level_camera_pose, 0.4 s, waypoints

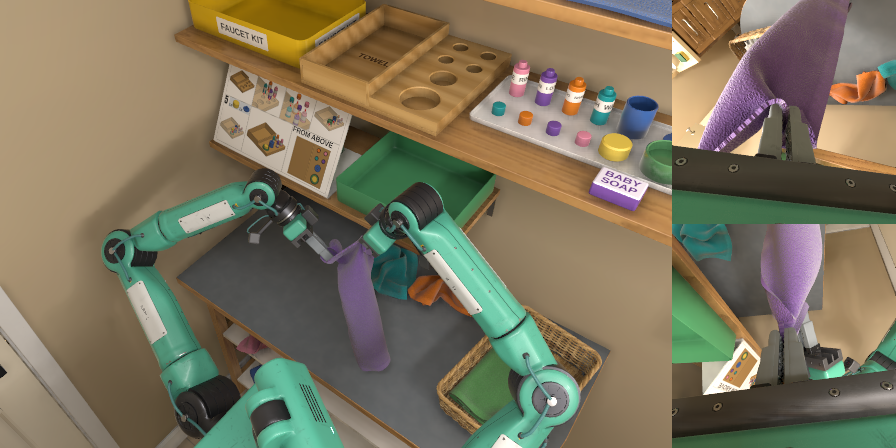R 38 843 779, -36 83 42, -64 12 -76, 3. L -54 955 844, 63 73 -26, -8 39 92, 5. Base. Camera 1362, -3 71 70, 100 4 0
R510711445464583542436512424003 L486739461563573474492539592005 B500500500

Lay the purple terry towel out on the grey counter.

R510711445464583542437512424000 L488738460562574474492539592015
